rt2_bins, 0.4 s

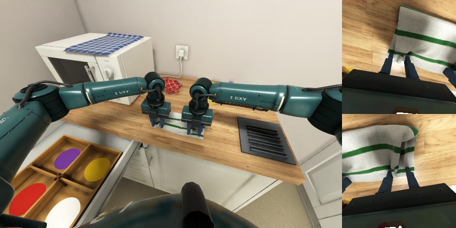R 474 -37 165, -1 -1 -100, -10 -100 1, 35. L 498 128 166, 1 2 -100, -10 -100 -2, 31. Base. Head 8 42. Camera 112 12 588, 73 10 -67, 14 -99 0

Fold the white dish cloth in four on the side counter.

0 128 121 128 128 128 128 138 128 133 126 128 128 128 157 128 128 128 128 128
